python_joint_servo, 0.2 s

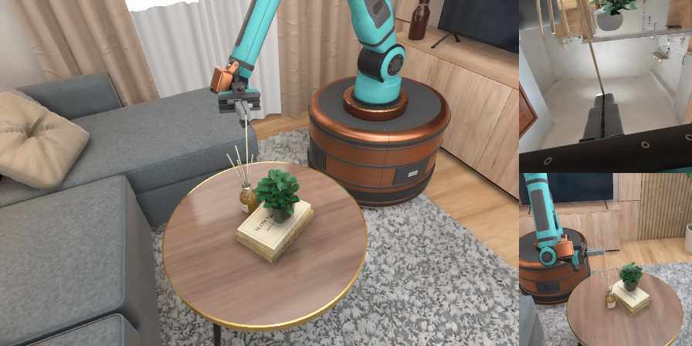R joints 34 25 121 107 86 -154, 761 -215 754, 77 63 10, -62 78 -12, 2. Camera 1325 141 1123, -66 -39 -64, -44 89 -10
arm.servo_j([0.593, 0.430, 2.114, 1.873, 1.493, -2.694])
arm.gripper.move(0.002)

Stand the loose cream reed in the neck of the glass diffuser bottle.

arm.servo_j([0.591, 0.456, 2.115, 1.876, 1.500, -2.720])
arm.gripper.move(0.000)
